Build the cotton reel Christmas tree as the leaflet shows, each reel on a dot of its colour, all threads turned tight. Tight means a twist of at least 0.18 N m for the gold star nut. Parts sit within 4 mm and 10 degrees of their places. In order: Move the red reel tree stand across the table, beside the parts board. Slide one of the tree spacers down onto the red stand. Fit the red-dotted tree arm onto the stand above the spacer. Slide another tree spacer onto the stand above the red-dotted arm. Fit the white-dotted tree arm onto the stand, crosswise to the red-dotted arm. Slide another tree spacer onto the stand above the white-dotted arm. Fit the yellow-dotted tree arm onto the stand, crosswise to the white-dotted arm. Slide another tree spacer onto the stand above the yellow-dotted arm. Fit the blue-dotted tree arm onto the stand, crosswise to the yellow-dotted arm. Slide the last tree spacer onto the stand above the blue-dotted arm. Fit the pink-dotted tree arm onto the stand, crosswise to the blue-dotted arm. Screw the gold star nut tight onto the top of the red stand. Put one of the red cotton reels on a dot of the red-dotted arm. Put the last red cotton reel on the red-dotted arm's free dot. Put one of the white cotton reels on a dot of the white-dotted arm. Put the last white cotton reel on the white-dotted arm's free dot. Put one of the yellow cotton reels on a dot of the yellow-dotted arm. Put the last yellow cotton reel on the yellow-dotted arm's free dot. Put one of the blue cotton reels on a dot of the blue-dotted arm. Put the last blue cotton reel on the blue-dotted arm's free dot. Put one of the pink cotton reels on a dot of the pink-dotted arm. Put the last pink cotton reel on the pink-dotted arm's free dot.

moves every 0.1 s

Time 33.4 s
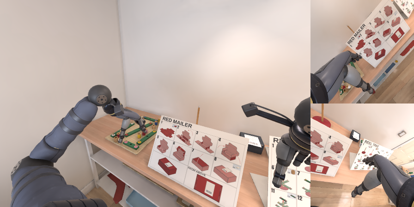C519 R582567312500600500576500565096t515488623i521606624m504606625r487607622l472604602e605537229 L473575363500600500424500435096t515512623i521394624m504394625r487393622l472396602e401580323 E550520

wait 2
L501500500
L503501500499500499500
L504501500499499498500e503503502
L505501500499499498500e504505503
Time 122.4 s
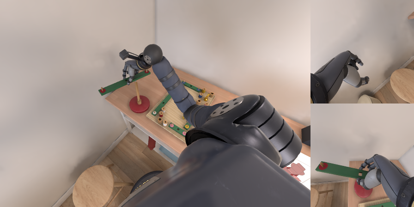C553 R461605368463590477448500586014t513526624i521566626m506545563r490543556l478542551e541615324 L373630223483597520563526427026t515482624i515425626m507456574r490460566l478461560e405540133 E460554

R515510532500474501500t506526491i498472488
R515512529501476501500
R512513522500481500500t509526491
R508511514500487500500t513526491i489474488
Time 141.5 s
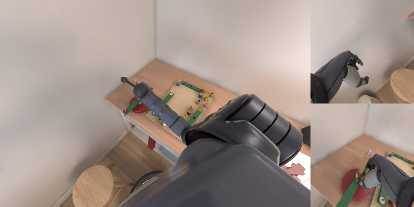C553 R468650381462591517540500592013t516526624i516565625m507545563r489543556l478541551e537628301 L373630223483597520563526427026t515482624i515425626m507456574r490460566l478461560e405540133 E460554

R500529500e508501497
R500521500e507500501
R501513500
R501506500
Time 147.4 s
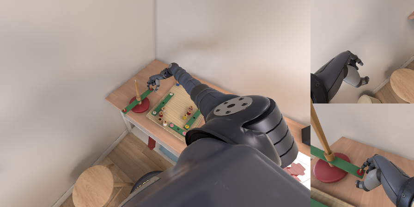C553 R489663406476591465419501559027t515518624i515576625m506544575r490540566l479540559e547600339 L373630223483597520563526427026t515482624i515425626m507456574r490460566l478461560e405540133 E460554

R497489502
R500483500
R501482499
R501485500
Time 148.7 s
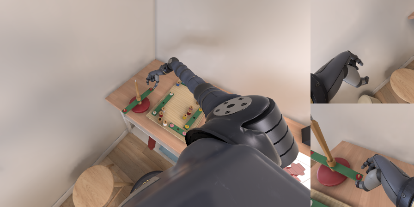C553 R488655406476591465419501559027t515518624i515576625m506544575r490540566l479540559e551599339 L373630223483597520563526427026t515482624i515425626m507456574r490460566l478461560e406540133 E460554

R500479500e501481500 L500479500e501480500
R500476500e502480500 L501476500e502478499
R501478500e502481500 L501478500e502479499
R500482500e500482499 L500481500e500482500
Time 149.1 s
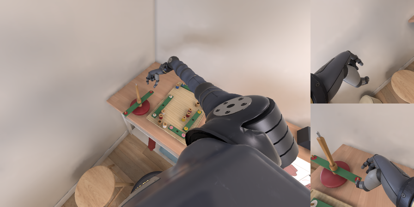C553 R488653407476591465419501559027t515518624i515576625m506544575r490540566l479540559e551598340 L374628223483597520563526427026t515482624i515425626m507456574r490460566l478461560e406539133 E460554

R500488500e497483499 L499488500e497485501
Re497490499 L499496500
hold
hold
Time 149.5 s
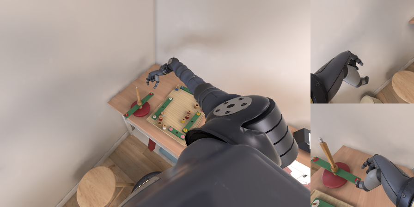C553 R489655407476591465419501559027t515518624i515576625m506544575r490540566l479540559e550599339 L373630223483597520563526427026t515482624i515425626m507456574r490460566l478461560e405540133 E460554

hold
hold
B500500497
B500500484
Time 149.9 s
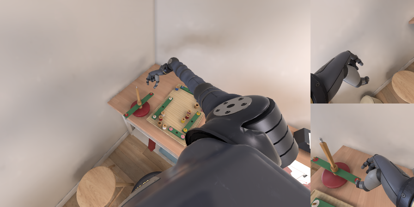C553 R488655407476591465419501559027t515518624i515576625m506544575r490540566l479540559e550599339 L373630223483597520563526427026t515482624i515425626m507456574r490460566l478461560e405540133 E460554

B500500468
L501499502 B500500458
R502501501 B500500461
B500500476
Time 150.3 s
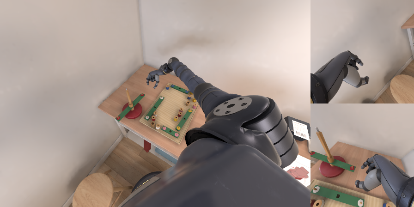C553 R489655407476591465419501559027t515518624i515576625m506544575r490540566l479540559e550599339 L373630223483597520563526427026t515482624i515425626m507456574r490460566l478461560e405540133 E460554

hold
R497498498 L498501497
L498501497
hold
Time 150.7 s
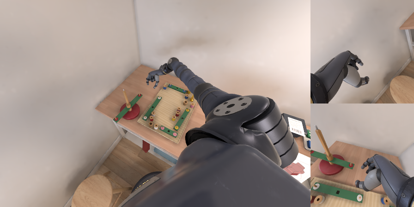C553 R488655407476591465419501559027t515518624i515576625m506544575r490540566l479540559e550599339 L373630223483597520563526427026t515482624i515425626m507456574r490460566l478461560e405540133 E460554

hold
hold
hold
hold
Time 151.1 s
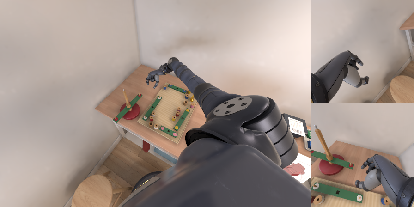C553 R488655406476591465419501559027t515518624i515576625m506544575r490540566l479540559e550599339 L373630223483597520563526427026t515482624i515425626m507456574r490460566l478461560e405540133 E460554

hold
R501493495t500501500i500499500
R503487490499499501500
R505488482
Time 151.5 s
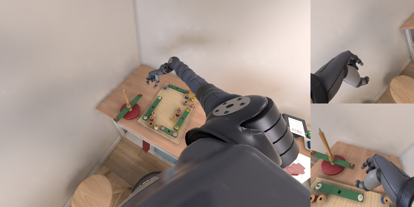C553 R489652404475590465419501558026t515518624i515575625m506544575r490540566l479540559e554599338 L373630223483597520563526427026t515482624i515425626m507456574r490460566l478461560e406540133 E460554

R506493474498498501500
R507504470497497502500
R507515471497497502500
R506530472497497503500
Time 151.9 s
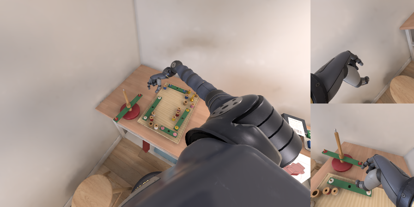C553 R492653392475589461417501555026t515518624i515575625m506544575r490540566l479540559e564603332 L373630223483597520563526427026t515482624i515425626m507456574r490460566l478461560e405540134 E460554

R506541473496497503500
R505547479496497503500
R503545486496496503500
R501536493497497502500
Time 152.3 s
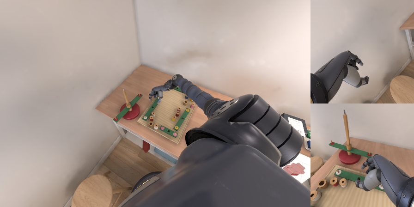C553 R494672383473585455414500551026t515518624i515575625m506544575r490540566l479540559e560610326 L373630223483597520563526427026t515482624i515425626m507456574r490460566l478461560e405540133 E460554

R500524497498498501500
R500512499
hold
hold
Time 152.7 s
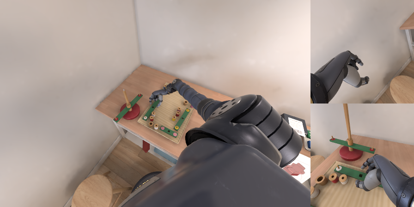C553 R494679382473584453413500549026t515518624i515575625m506544575r490540566l479540559e555611327 L373630223483597520563526427026t515482624i515425626m507456574r490460566l478461560e405540133 E460554

hold
hold
hold
hold
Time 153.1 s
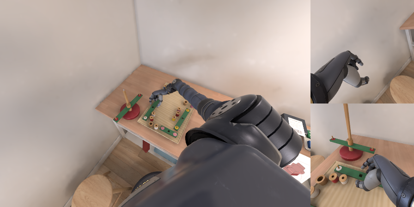C553 R494679382473584453413500549026t515518624i515575625m506544575r490540566l479540559e556611327 L373630223483597520563526427026t515482624i515425626m507456574r490460566l478461560e405540133 E460554

hold
R498506501
R495513502
R493517503
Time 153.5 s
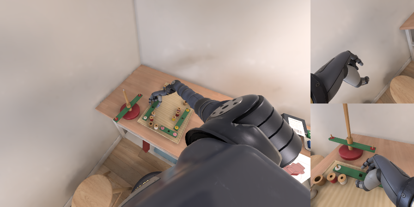C553 R493683382473584453413500549026t515518624i515575625m506544575r490540566l479540559e552611328 L373630223483597520563526427026t515482624i515425626m507456574r490460566l478461560e405540133 E460554

R495519503500499499500
R497516501
R499511500
R500506500
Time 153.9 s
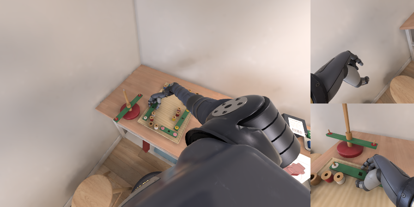C553 R492688382474584452413500549026t515518624i515575625m506544575r490540566l479540559e543609331 L373630223483597520563526427026t515482624i515425626m507456574r490460566l478461560e406540133 E460554

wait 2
Ri499500500
hold
Rt499500500i499501500
Rt499504500i499496500
Ri500495500
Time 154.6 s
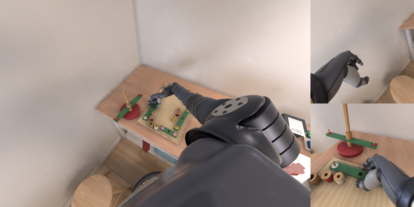C553 R492689383474584452413500548025t515519624i515575625m506544575r490540566l479540559e543609332 L373630223483597520563526427026t515482624i515425626m507456574r490460566l478461560e405540134 E460554

Rt500504500
R501501500t500504500i500495500
Ri500495500
Rt500504500i500495500
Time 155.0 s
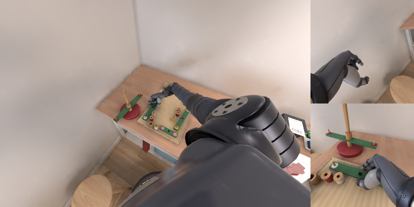C553 R492689383474584452413500549018t515524624i515570626m507544575r490540566l479540559e543609332 L373630223483597520563526427026t515482624i515425626m507456574r490460566l478461560e405540133 E460554

Rt500503500i500494500
Ri500495499
Rt501513497i502485496m500500497r500500498l500500499
Rt502523493i504476492r500500497l500500497
Rt502527491i504474490m500500497
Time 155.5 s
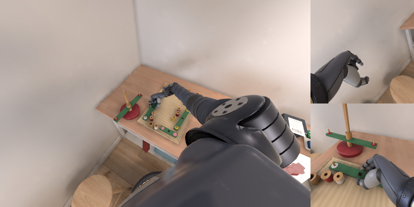C553 R492689383474584452413500549016t516525624i515567625m507544573r490540565l479540559e543609332 L373630223483597520563526427026t515482624i515425626m507456574r490460566l478461560e405540133 E460554

Rt502528491i504474490m500500497r500500497
R499496500t502527491m500500497r500500497l501501498
R499487501t501523493i502477492m500500497l501501498
R497477507500504500500t502515496i499484495m500500497r500500497l501501498
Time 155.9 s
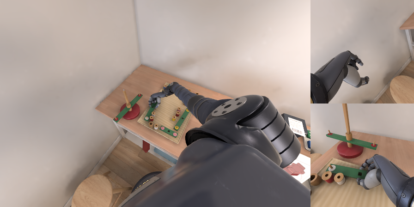C553 R492686383474584452413501548014t514526624i518567626m507544569r490540561l479540555e546610330 L373630223483597520563526427026t515482624i515425626m507456574r490460566l478461560e406540133 E460554

R493470516500509501500t504512497i499488496m500500497l500500498
R488463523500514501500t504515496i502485496m500500497r500501497l500500498
R485454526500519500500t502518495i502483495m500500497l500500498e523495499
R485448524500522500500t502521494i503480494m500500497r500501498l500501498e528493498
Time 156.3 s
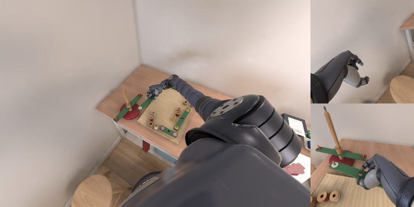C553 R487673391467584457422500562015t516525624i515567625m507544566r490540559l478541553e554609329 L373630223483597520563526427026t515482624i515425626m507456574r490460566l478461560e405540133 E460554

R486445520500524501500t502523493i504477492m500501498r500501498e527491499
R487443516500525501500t502526492i504475491e525489500
R486443511500527500500t502527491i504474490m500501499r500501499e520490501
R485446505499528500500r500502499e512495500
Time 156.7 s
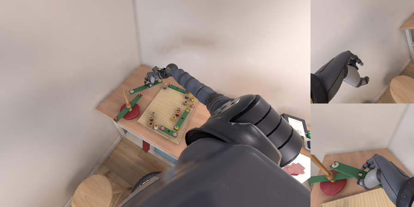C553 R480646400453585475454500589015t516526624i515567625m507545563r490542556l478542551e565604329 L373630223483597520563526427026t515482624i515425626m507456574r490460566l478461560e405540133 E460554

R484452500499528501500e501502498
R481459493500529501500e488511495
R477466485500529500500
R473475477500529500500
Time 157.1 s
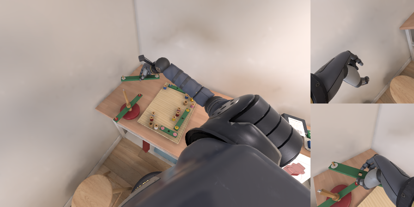C553 R471627398446584498496500600015t516526624i516567625m507545563r490543556l478542551e561608327 L373630223483597520563526427026t515482624i515425626m507456574r490460566l478461560e405540133 E460554

R467485468500529500500
R462494462500528500500
R459500458500526500500
R464505462500521500500
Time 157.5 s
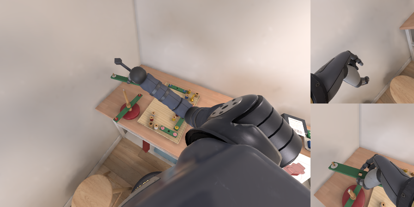C553 R459623385448584518533500595015t516526624i516567625m507545563r490543556l478542551e538619319 L373630223483597520563526427026t515482624i515425626m507456574r490460566l478461560e405540133 E460554

R474509472500514500500e465507485
R485509484499507500500
R495505494499503500500
Rt503523493i503477492
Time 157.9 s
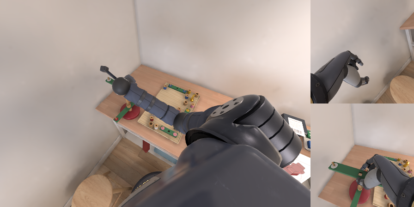C553 R449626375452584527550500587015t516526624i516567625m507545562r490543556l478542551e528621315 L374630223483597520563526427026t515482624i515425626m507456574r490460566l478461560e406540134 E460554

Rt501515496i501484495
Rt502512497i501488497
Rt501512497
hold
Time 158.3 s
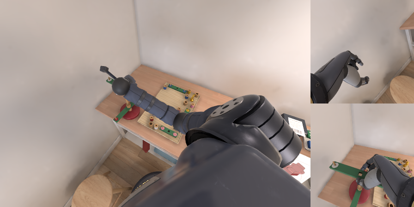C553 R449626375453584527550500587016t516525624i515567625m507545562r490543556l478542551e528621315 L373630223483597520563526427026t515482624i515425626m507456574r490460566l478461560e405540133 E460554

hold
hold
hold
R500505500501498500500
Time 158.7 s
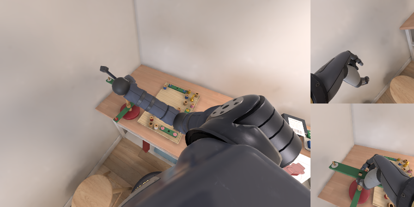C553 R449626375453584527550500587016t516525624i515567625m507545562r490543556l478542551e528621314 L373630223483597520563526427026t515482624i515425626m507456574r490460566l478461560e405540133 E460554

R500510499502496500500
R501512499
R501512500
R500512500
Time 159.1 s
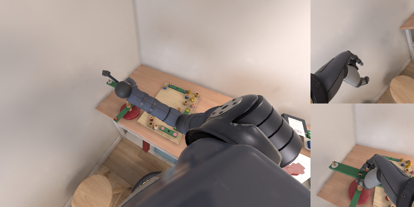C553 R449630375452583527547498588016t516525624i515567625m507545562r490543556l478542551e531622313 L373630223483597520563526427026t515482624i515425626m507456574r490460566l478461560e405540133 E460554

R500512500
R500514500
R500518500
R500527500500501500500e505503494
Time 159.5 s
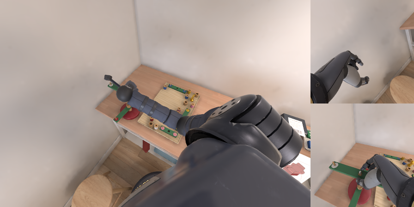C553 R449638375452583527547499588016t516525624i515567625m507545562r490543556l478542551e532623311 L373630223483597520563526427026t515482624i515425626m507456574r490460566l478461560e405540133 E460554

R501537500500502500500e505504493
R501543500500502500500e503505490
R501544499500502500500e501505490
R500539499500502500500t500514497i502486496e499503492
